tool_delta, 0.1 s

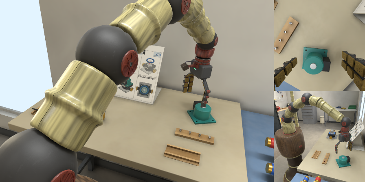R 287 520 873, -1 100 0, -32 0 95, 126. Base. Camera 618, 2 49 87, 100 -4 0

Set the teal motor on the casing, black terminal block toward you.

R461492510500499514500 B500500500
